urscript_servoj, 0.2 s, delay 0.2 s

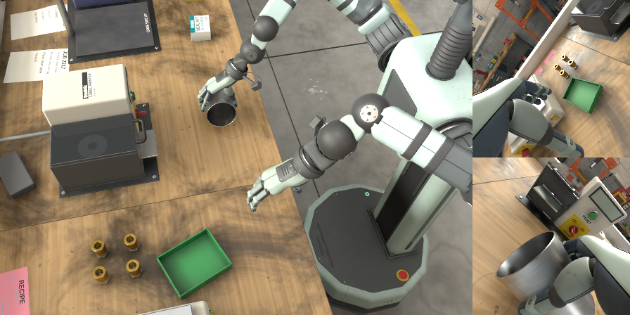R joints 133 40 39 110 39 11 -22, 556 -217 87, 4 11 -99, 100 -5 4, 80, tips 14 -10 103, 18 85 105, 3 81 105, -11 81 102. L joints 151 38 59 98 71 -16 -32, 516 220 295, 0 0 -100, -100 0 0, 81, tips 13 10 103, 18 -89 104, 3 -89 105, -11 -90 102. Torso joints 693. Camera 698 665 1115, -12 -55 -82, -98 21 0
servoj([2.3163, 0.7043, 0.6805, 1.9170, 0.6820, 0.1927, -0.3788]) # right
rq_move(1) # right
set_thumb([0.014, -0.010, 0.103]) # right
set_index([0.018, 0.085, 0.105]) # right
set_middle([0.003, 0.081, 0.105]) # right
set_ring([-0.011, 0.081, 0.102]) # right
servoj([2.6340, 0.6652, 1.0234, 1.7191, 1.2467, -0.2791, -0.5602]) # left
rq_move(0) # left
set_thumb([0.013, 0.010, 0.103]) # left
set_index([0.018, -0.089, 0.104]) # left
set_middle([0.003, -0.089, 0.105]) # left
set_ring([-0.011, -0.090, 0.102]) # left
set_torso([0.693])

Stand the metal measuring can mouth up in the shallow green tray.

servoj([2.2350, 0.6115, 0.8304, 1.8430, 0.5977, 0.1948, -0.1368]) # right
rq_move(50) # right
set_thumb([0.009, 0.013, 0.105]) # right
set_index([0.018, 0.066, 0.108]) # right
set_middle([0.003, 0.067, 0.104]) # right
set_ring([-0.010, 0.073, 0.103]) # right
